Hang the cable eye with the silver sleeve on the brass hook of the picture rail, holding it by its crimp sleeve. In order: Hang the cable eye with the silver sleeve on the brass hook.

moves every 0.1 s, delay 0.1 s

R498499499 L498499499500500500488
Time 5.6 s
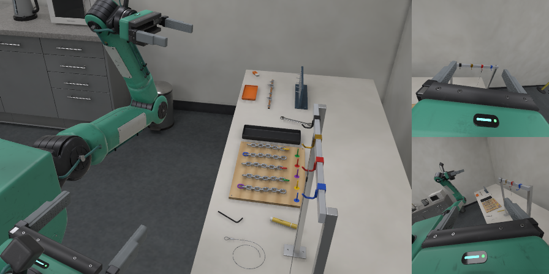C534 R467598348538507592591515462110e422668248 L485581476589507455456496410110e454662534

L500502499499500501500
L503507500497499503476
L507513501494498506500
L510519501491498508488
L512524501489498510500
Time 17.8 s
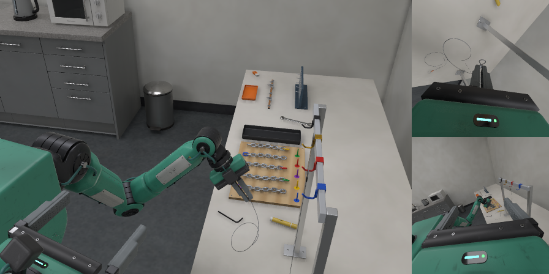C534 R467598348538507592591515462110e422668248 L534702472559577474581442510004e437726499

L502467486508515494500
L502466486508515494500e521476520
L502466486508515494500e517468529
L502466486508515494500e517467526
L501467486508515494500e520472517
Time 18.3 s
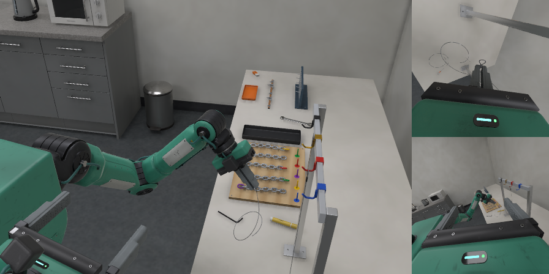C534 R467598348538507592591515462110e422668248 L536684464559575470572434477004e448711512

L502467486508515493500e521475512
L503468486508515493500
L502469487508514493500
L502469487508514493500
L502470487508514493500
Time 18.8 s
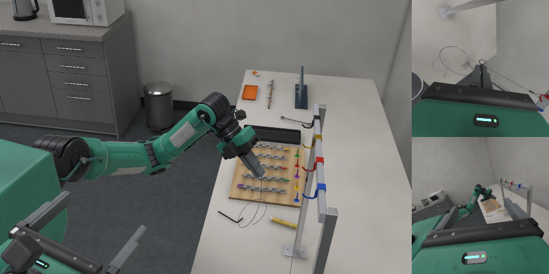C534 R468598348538507592591515462110e422668248 L538667457559573466553433448004e458697518

L503471488508514493500
L503472488508514493500
L503472488509514492500
L504474490509514492500
L504475490508514492500
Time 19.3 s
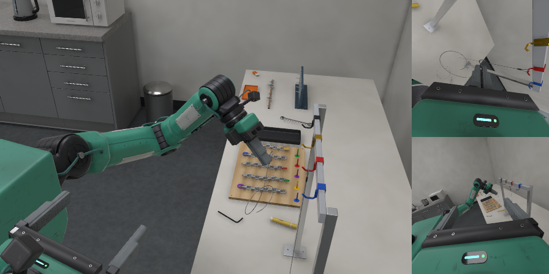C534 R468598348538507592591515462110e422668248 L540653451559571463527438426004e466680522

L505477491508514492500
L506479492509514492500
L506481492509514492500
L506483493508513492500
L506486494507511493500
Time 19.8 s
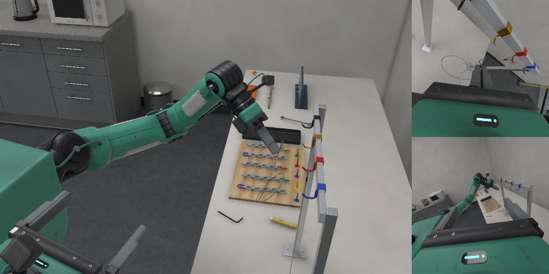C534 R468598348538507592591515462110e422668248 L544642447559569459498450413004e472670521

L506489496506509494500
L504493497505508495500
L502495498503506496500
L501497498502503498500
L500497499501501499500
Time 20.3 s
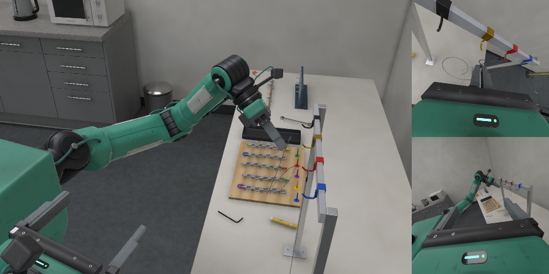C534 R467598348538507592591515462110e422668248 L547639446559568457483459411004e475669519

hold
hold
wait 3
L497499499
hold
hold
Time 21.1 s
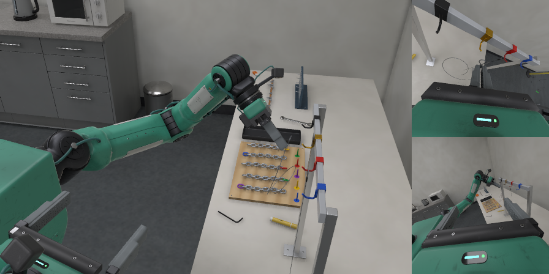C534 R468598348538507592591515462110e422668248 L547639445559568457483459411004e475669519

hold
L502499498
L506500497
L508501497
L508501497
L507502498
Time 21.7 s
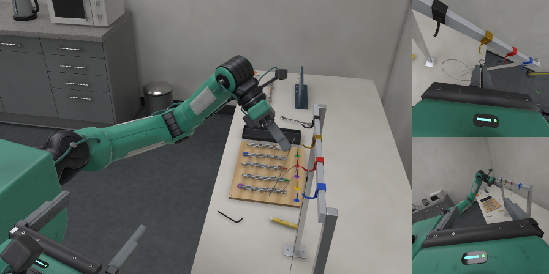C534 R468598348538507592591515462110e422668248 L551639445559568457483459411004e477669517

L507504498
L506505498
L505505498
L504505499
L504504499
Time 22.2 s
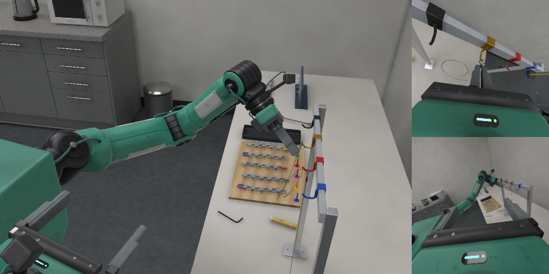C534 R468598348538507592591515462110e422668248 L555642444559568457482459411004e478671516

L504503498
L503502497
L502502498e504505494
L501502499
hold
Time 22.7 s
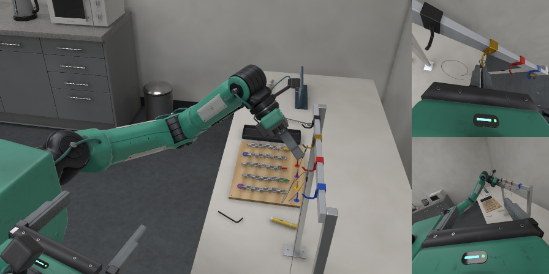C534 R468598348538507592591515462110e422668248 L558644443559568457482459411004e479673514

hold
hold
hold
hold
hold
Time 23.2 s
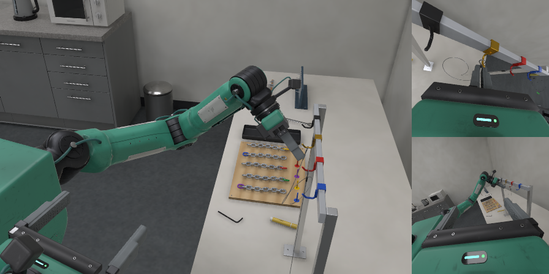C534 R467598348538507592591515462110e422668248 L558645443559568457482459411004e479673514

hold
hold
hold
hold
hold
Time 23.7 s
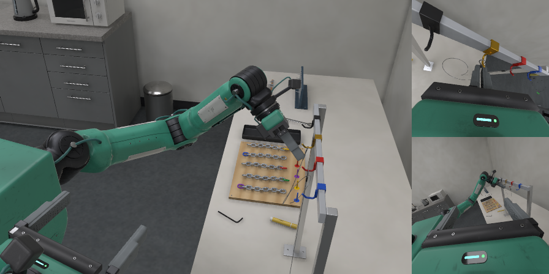C534 R467598348538507592591515462110e422668248 L558645443559568457482459411004e479673514

hold
L498500499501500500535
hold
L498499499500500500500
hold
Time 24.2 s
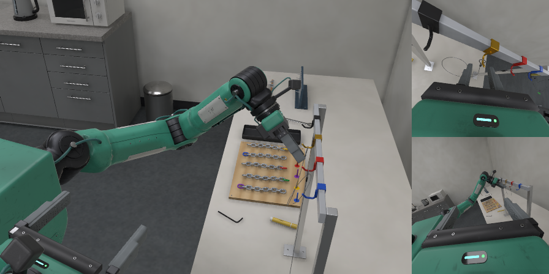C534 R468598348538507592591515462110e422668248 L558645443559568457483459410039e479673514

L498498500
L495497502
L491496505
L485494509501500501500
L479491514501500502500
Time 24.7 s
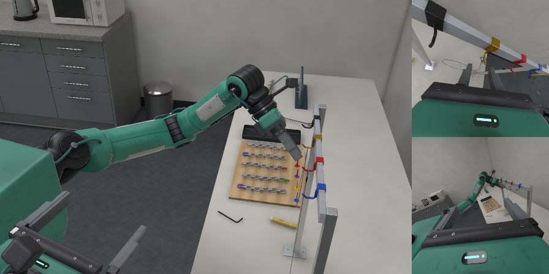C534 R468598348538507592591515462110e422668248 L555644445559569458483460410039e477671517

L474490518502500503500
L471489520503500503500
L473490518503500503500
L477492515502500503500
L485495509
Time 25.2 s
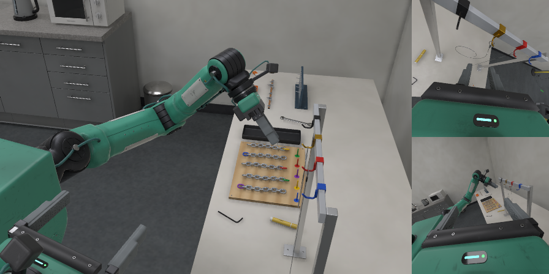C534 R467598348538507592591515462110e422668248 L541639455555573461485462409039e467665526

L494498503501501501500e501501499
L498499499
hold
hold
hold
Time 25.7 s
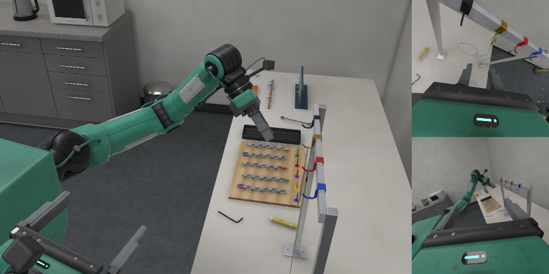C534 R468598348538507592591516462110e422668248 L540639456554574461485463408039e467665526

hold
hold
hold
hold
hold
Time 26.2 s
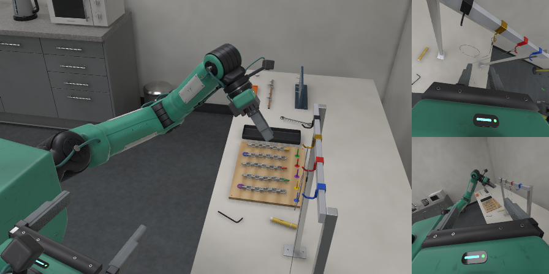C534 R468598348538507592591515462110e422668248 L540639456554574461485463408039e467665526

hold
hold
hold
hold
hold
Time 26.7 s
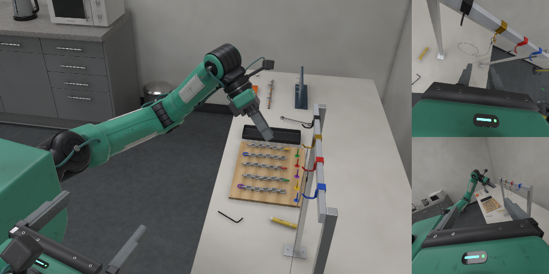C534 R468598348538507592591515462110e422668248 L540639456554574461485463408039e467665526

hold
hold
hold
hold
hold
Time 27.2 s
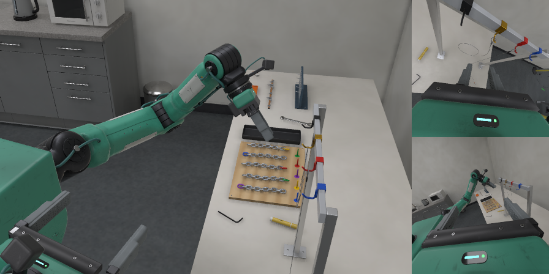C534 R468598348538507592591515462110e422668248 L540639456554574461485463408039e467665526

done
